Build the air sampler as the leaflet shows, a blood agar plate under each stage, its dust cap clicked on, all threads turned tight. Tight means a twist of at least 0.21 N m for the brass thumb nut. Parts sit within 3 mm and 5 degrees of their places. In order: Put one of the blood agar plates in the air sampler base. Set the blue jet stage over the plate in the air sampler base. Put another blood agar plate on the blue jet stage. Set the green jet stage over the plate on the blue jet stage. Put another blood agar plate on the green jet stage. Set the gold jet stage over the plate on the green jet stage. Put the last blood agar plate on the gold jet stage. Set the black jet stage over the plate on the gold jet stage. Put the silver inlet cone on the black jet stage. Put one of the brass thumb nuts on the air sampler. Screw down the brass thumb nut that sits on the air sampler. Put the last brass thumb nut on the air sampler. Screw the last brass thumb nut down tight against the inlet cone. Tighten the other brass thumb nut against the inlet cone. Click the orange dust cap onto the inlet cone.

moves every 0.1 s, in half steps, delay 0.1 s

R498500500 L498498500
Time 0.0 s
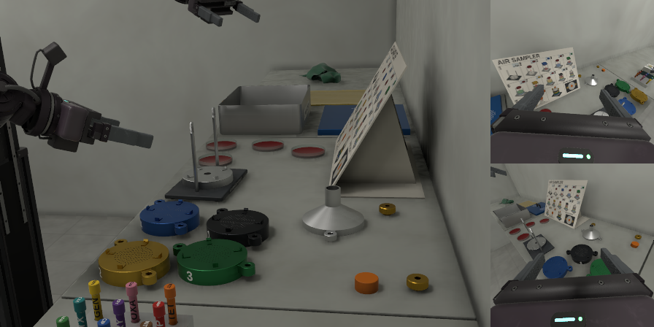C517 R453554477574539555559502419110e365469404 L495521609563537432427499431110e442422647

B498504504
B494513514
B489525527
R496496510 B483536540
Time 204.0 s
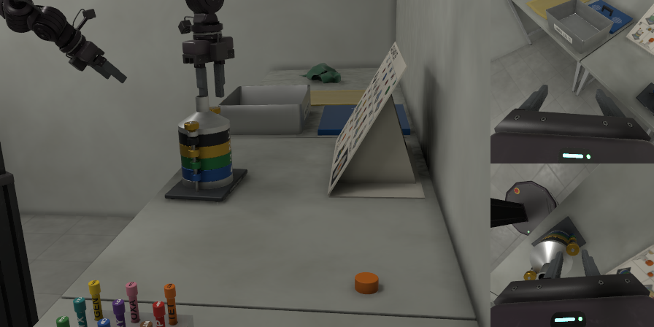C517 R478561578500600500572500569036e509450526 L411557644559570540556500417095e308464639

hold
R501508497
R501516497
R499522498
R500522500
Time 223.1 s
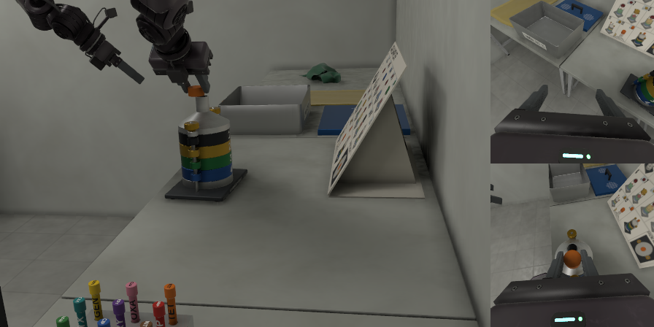C517 R473552559519569570596500473032e471469442 L426556637567570524534500406095e326465657

R508502531
R504502521500500500500
R500508508
R497514500
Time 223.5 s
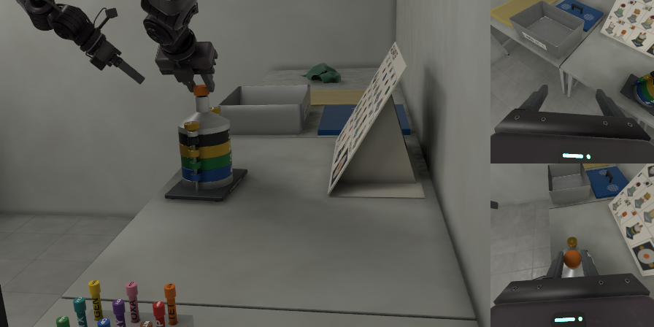C517 R474553564519569569596500473032e475472447 L427557637567570524534500406095e326465657

R497520497
R499526496
R499536496
R499546496
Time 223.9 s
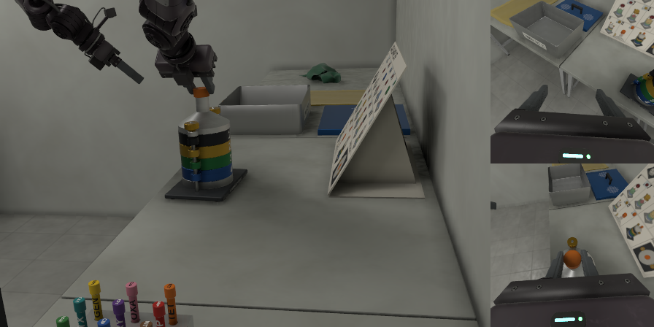C517 R474554565521567571596498473033e475473448 L426556636567570524534500406095e326465657

R500552494
R500552492
R500548489
R499546487
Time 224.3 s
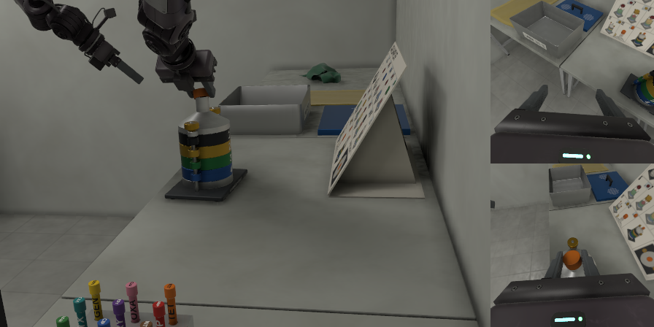C517 R474556566521566572597498474035e475475449 L426556637567570524534500406095e326465657

hold
hold
R500532489
R499522490
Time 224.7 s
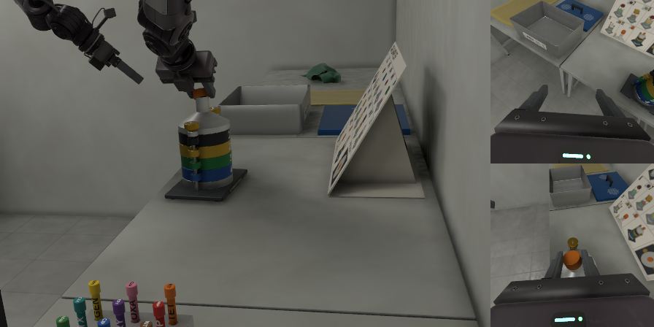C517 R474556566521566572597498474035e475475449 L426557637567570524534500406095e326465657

R499508493
R499494496
R497482497
R493474496
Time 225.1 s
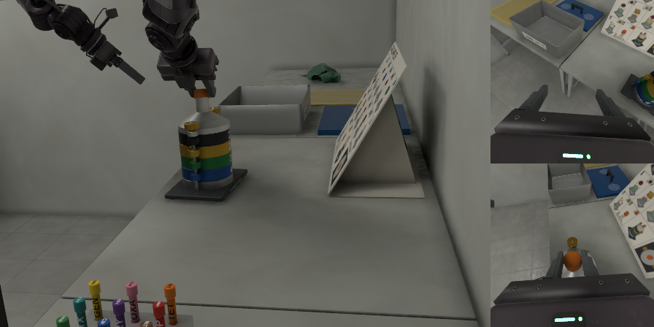C517 R474555566519569570596500474033e476474449 L427557637567570524534500406095e326465657

R495472494
R496478496
R499488499
hold
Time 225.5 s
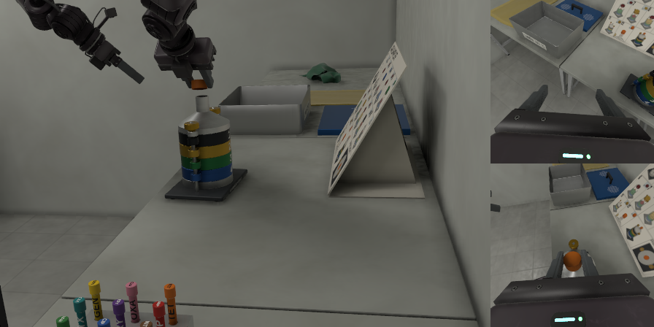C517 R473550565519569570596500473033e475472447 L426556637567570524534500406095e326464657

hold
hold
hold
hold
R496500493506500500500
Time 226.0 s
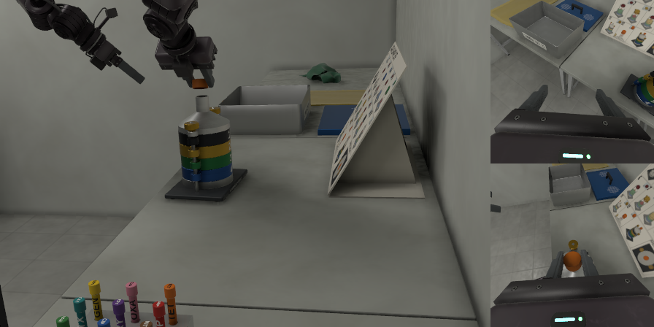C517 R474550566519569570596500473033e475472447 L427556637567570524534500406095e326465657

R496502487510500502500
R494504479516498502500
R491504470523498501500
R492504466527498502500
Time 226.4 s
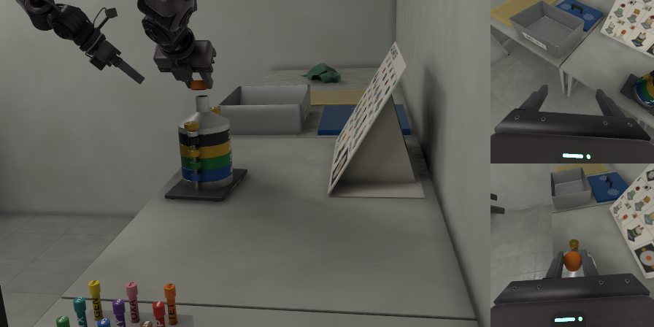C517 R473551563518565574597503474033e472471444 L427557637567570524534500406095e326464657

R491504464527498502500
R491502470524498502500
R494502476520500501500
R495502483513500499500
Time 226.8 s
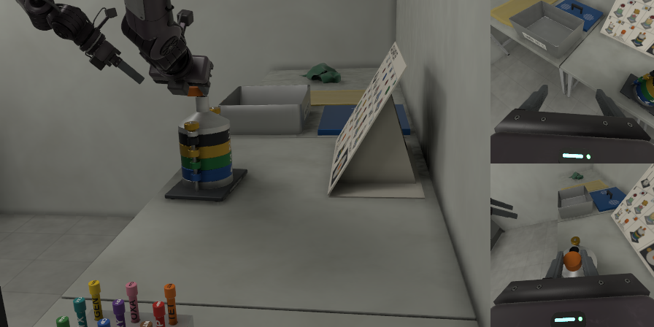C517 R471552556516548586597509477033e466470438 L426556637567570524534500406095e326465657

R497502489508500500500
hold
hold
hold
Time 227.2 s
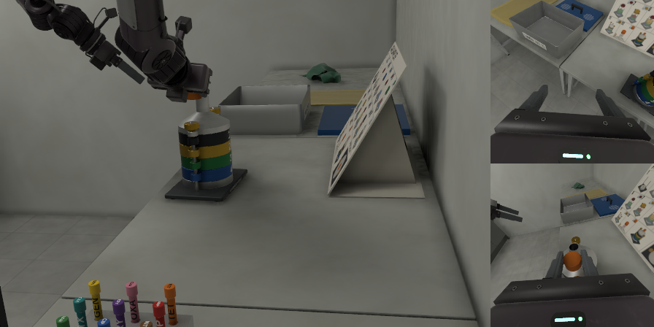C517 R471552554516543589597511477033e465470437 L427556637567570524534500406095e326465657

hold
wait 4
R501498510
R505496523
R509496533e522512523
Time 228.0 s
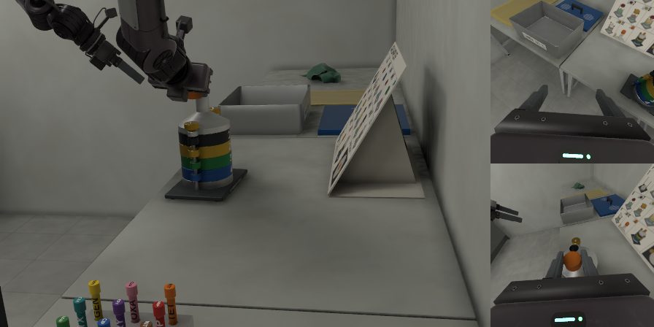C517 R471552555516543589597511477033e466471438 L426556637567570524534500406095e326465657

R509498538501500499500
R509498538
R508500531
R504504518
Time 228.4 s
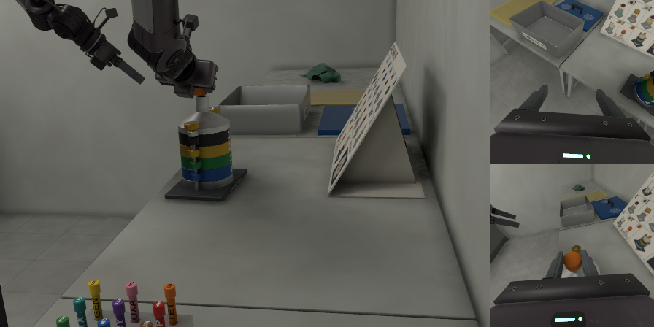C517 R474552564516543589597510477033e471475444 L427557637567570524534500406095e326465657

R500508506
hold
hold
hold
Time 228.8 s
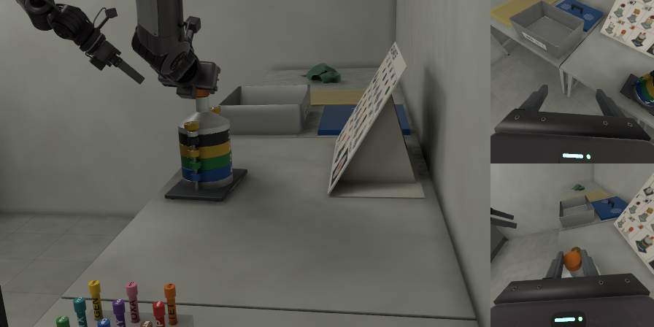C517 R474553565516543589597510477033e472476445 L427557637567570524534500406095e326465657

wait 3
R497504497
R497506497
R499508499
R499508499
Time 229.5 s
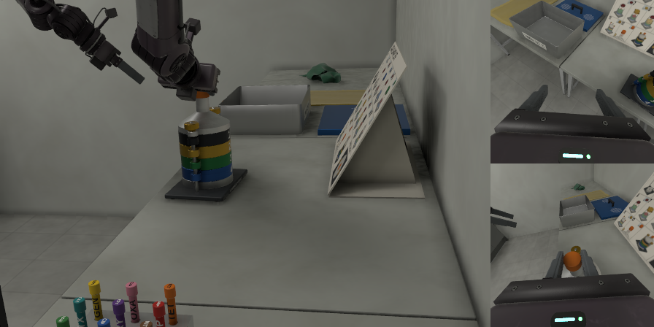C517 R474554565516543589597510477033e472477446 L427556637567570524534500406095e326465657

hold
R499500499
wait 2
R499508499499500499500
R499518499
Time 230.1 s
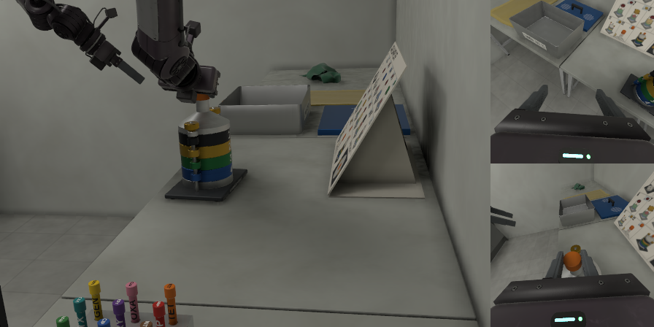C517 R474555565516543589597510477033e472477446 L427556637567570524534500406095e326465657

R499522499
R499520499
R499528499
R499534499
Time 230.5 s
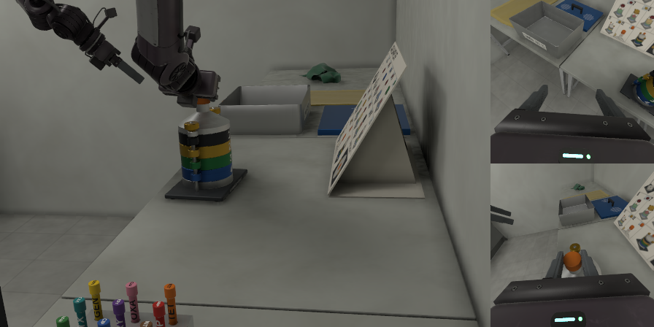C517 R474557565517541590597509477033e473479448 L426556636567570524534500406095e326465657

hold
R499534499
hold
hold
R499526499493500504509
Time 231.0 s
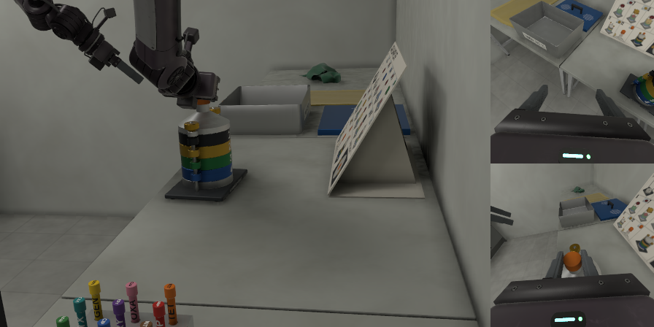C517 R474557565518540590597508477033e473480448 L426556636567570524534500406095e326465657

R499518499
R499510499
R500504500
R500500500497500503509
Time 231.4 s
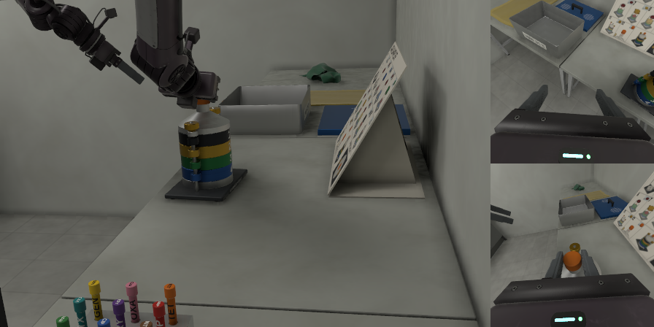C517 R474558565517543589597509478034e472479447 L427557637567570524534500406095e326465657

hold
R500500500500502500500
hold
hold
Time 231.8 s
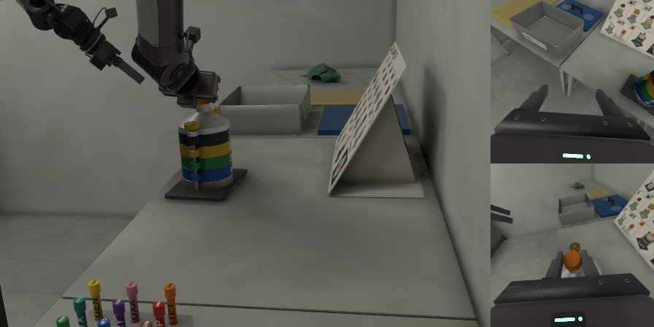C517 R474558565517543589597509477034e472479447 L426556637567570524534500406095e326465657

R500496500
R500492500
R501488499
R501486499501500499509
hold
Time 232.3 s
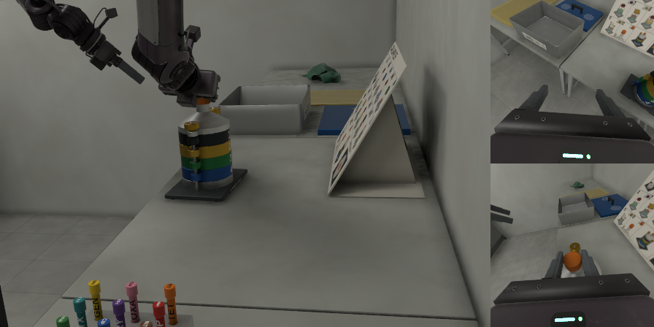C517 R474557565517544588597509477034e472478447 L427556637567570524534500406095e326465657

hold
hold
hold
hold
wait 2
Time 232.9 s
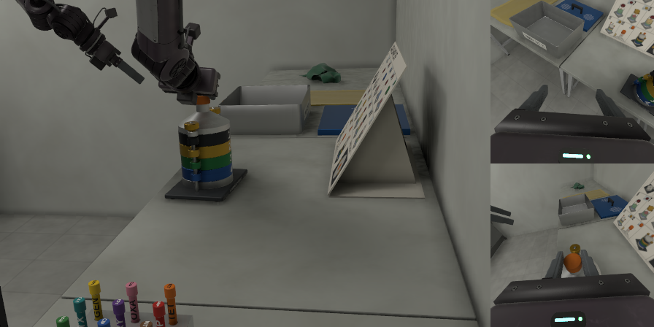C517 R474556565517543589597509477034e472478446 L426557637567570524534500406095e326465657

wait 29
R500498497501500501513
hold
hold
hold
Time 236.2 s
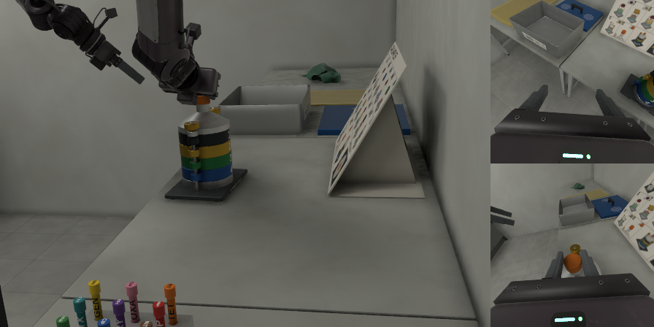C517 R474556565517543589597510477039e472478446 L426557637567570524534500406095e326465657

R499500499
hold
R496498498
R495488491
R495476483
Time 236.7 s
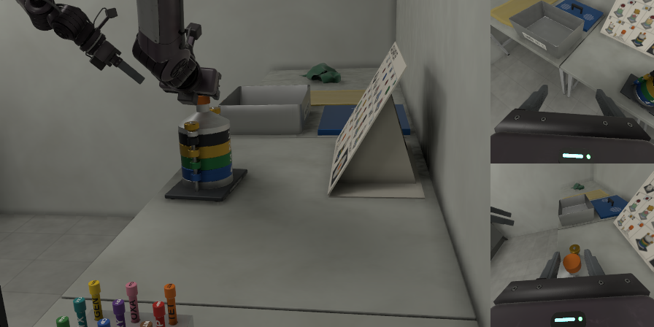C517 R474556565517543589597510477047e472477446 L427557637567570524534500406095e326465657

R492456474
R491438473
R496426487
R500422506
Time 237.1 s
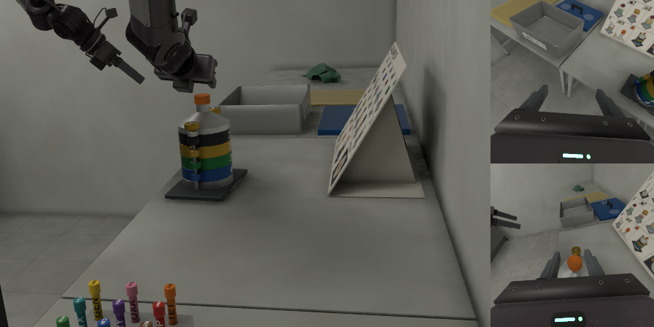C517 R473545560517543589597510477047e466469438 L427556637567570524534500406095e326465657

R504430518
R505442520
R504458516500500500500
R501472510
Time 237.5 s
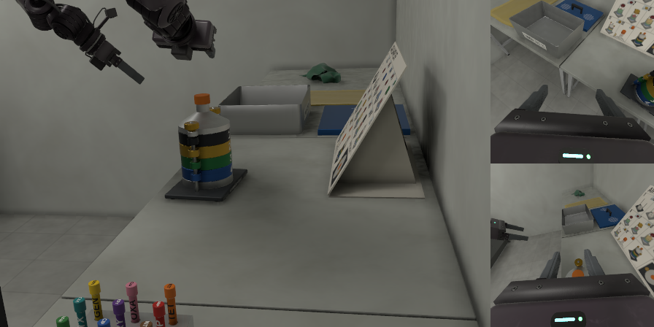C517 R474531564517543589597510477047e465465436 L427557637567570524534500406095e326465657

R498486504
hold
hold
hold
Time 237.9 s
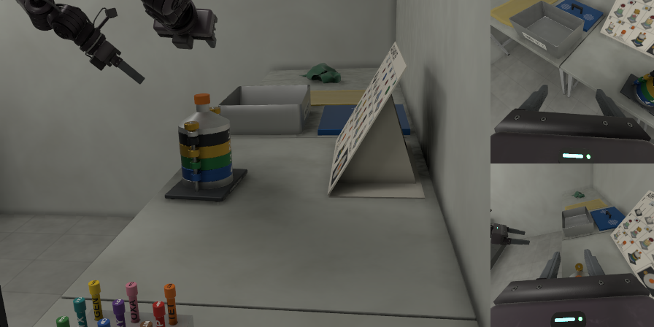C517 R475528565517543589597510477047e465464436 L427556637567570524534500406095e326465657

hold
hold
hold
hold
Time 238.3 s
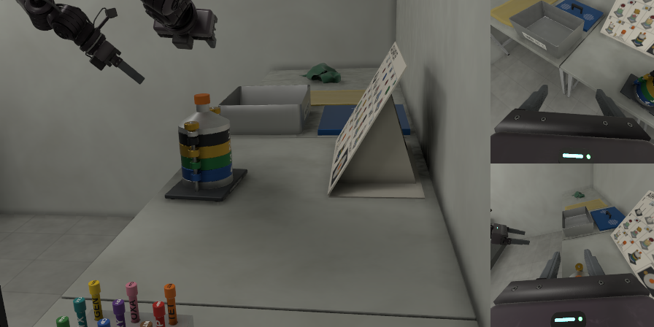C517 R475528565517543589597510477047e465464436 L427557637567570524534500406095e326465657

hold
hold
hold
hold
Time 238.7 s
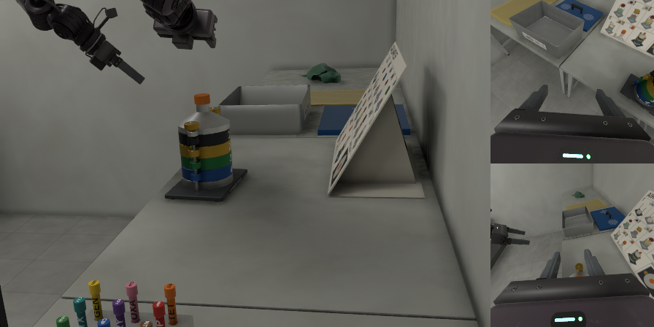C517 R475529565517543589597510477047e465464436 L427557637567570524534500406095e326465657

done
